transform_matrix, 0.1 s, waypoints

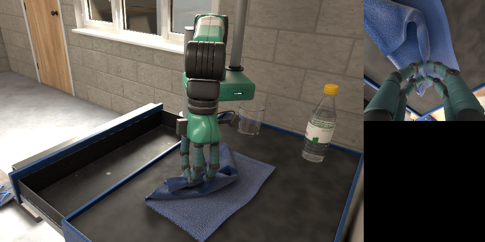R 734 -184 183, 12 -4 -99, 97 23 11, 0, tips 20 -7 147, 18 9 148, -18 8 147, -18 -8 147. Camera 1226 -297 572, -88 13 -45, 14 99 2
matrix: -0.228 0.966 0.124 0.734 0.972 0.234 -0.039 -0.184 -0.066 0.111 -0.992 0.183; gripper: 0.000; thumb: 0.020 -0.007 0.147; index: 0.018 0.009 0.148; middle: -0.018 0.008 0.147; ring: -0.018 -0.008 0.147

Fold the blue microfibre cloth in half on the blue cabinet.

matrix: -0.451 0.879 0.155 0.744 0.886 0.462 -0.040 -0.181 -0.107 0.119 -0.987 0.181; thumb: 0.018 0.024 0.127; index: 0.018 -0.035 0.115; middle: -0.018 -0.035 0.115; ring: -0.018 0.034 0.116
